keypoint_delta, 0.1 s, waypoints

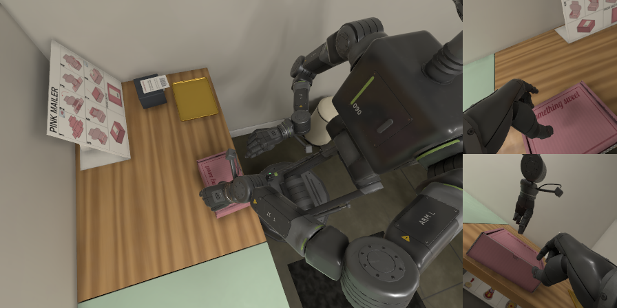R 113 755 359, -60 75 -28, -67 -67 -32, 7, tips 15 31 123, 16 61 124, 7 43 73, -10 40 65, -21 39 59. L -10 750 224, 7 93 37, 93 -19 30, 54, tips 15 -4 124, 15 -102 125, 6 -44 74, -10 -40 66, -21 -39 59. Base. Camera 1665, 5 90 43, 100 -6 0

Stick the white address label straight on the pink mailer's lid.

R478495528499498499508507503t501509498i501491498m500500499r500500499l500500499 L498487507492510479506498501t500488500i500499500m500500500r500500500l500500500 B500500500
